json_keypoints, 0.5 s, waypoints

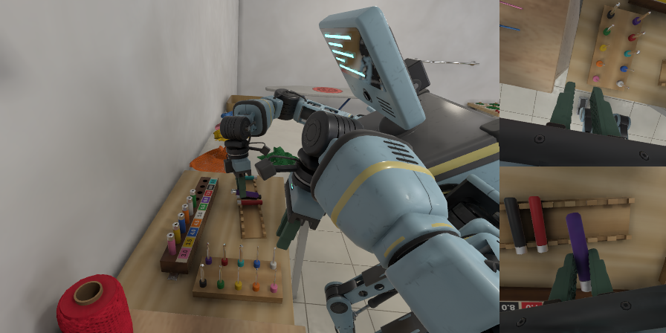R 505 -84 104, -12 9 -99, -33 94 13, 16. L 395 252 225, 26 1 -97, 1 -100 -1, 21. Base. Camera 441 647 567, 5 -89 -45, -100 -8 4
{"right": {"points": [519.6, -95.1, 222.6, 510.9, -100.8, 101.7, 498.8, -66.8, 106.5]}, "left": {"points": [363.6, 250.8, 341.2, 395.0, 231.4, 225.2, 394.7, 272.3, 225.5]}, "base": [0.0, 0.0, 0.000]}

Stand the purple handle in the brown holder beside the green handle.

{"right": {"points": [543.6, -171.9, 223.6, 579.6, -107.1, 128.7, 563.9, -94.9, 133.2]}, "left": {"points": [364.0, 250.5, 341.0, 395.4, 231.2, 225.0, 395.1, 272.1, 225.3]}, "base": [-0.3, -0.2, 0.000]}
